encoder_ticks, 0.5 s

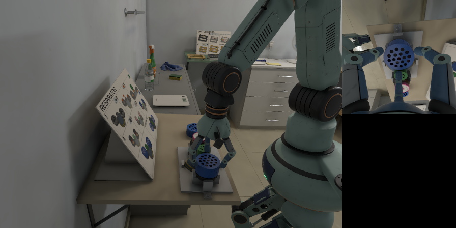R joints -34 9 125 -7 39 61, 300 213 103, 1 1 -100, 93 -36 0, 76, tips 0 -46 146, 40 23 146, -40 23 146. Torso joints 264. Base. Camera 322 717 499, 18 -87 -46, -98 -21 3
1657,2152,3465,1964,2492,2739,76,0,-46,146,40,23,146,-40,23,146,264,0,0,2048

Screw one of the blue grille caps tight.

1655,2151,3466,1960,2490,2037,77,0,-46,146,40,23,146,-40,23,146,264,0,0,2048
